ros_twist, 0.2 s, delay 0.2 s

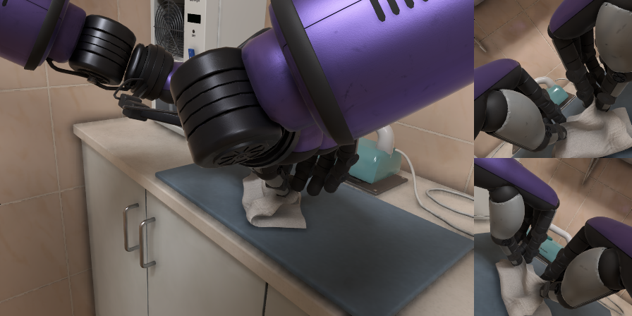R 780 -309 933, 49 -13 -86, 74 -46 49, 0, tips 26 68 219, 37 90 221, 7 88 218, -22 88 213, -48 92 191. L 872 -266 932, 20 -44 -87, -36 79 -49, 0, tips 27 -68 218, 38 -92 221, 7 -93 220, -22 -88 213, -48 -92 192. Camera 169 -256 1204, 93 5 -37, 8 -99 7

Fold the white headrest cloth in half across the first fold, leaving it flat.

right_twist: {linear: {x: -0.019, y: 0.012, z: -0.052}, angular: {x: -0.03, y: -0.05, z: 0.01}}
right_gripper: {position: 0.000}
right_thumb: {thumb_x: 0.000, thumb_y: 0.000, thumb_z: 0.000}
right_index: {index_x: 0.000, index_y: 0.000, index_z: 0.000}
right_middle: {middle_x: 0.000, middle_y: 0.000, middle_z: 0.000}
right_ring: {ring_x: 0.000, ring_y: 0.000, ring_z: 0.000}
right_little: {little_x: 0.000, little_y: 0.000, little_z: 0.000}
left_twist: {linear: {x: -0.018, y: -0.002, z: -0.041}, angular: {x: 0.00, y: 0.00, z: 0.00}}
left_gripper: {position: 0.000}
left_thumb: {thumb_x: 0.000, thumb_y: 0.000, thumb_z: 0.000}
left_index: {index_x: 0.000, index_y: 0.000, index_z: 0.000}
left_middle: {middle_x: 0.000, middle_y: 0.000, middle_z: 0.000}
left_ring: {ring_x: 0.000, ring_y: 0.000, ring_z: 0.000}
left_little: {little_x: 0.000, little_y: 0.000, little_z: 0.000}
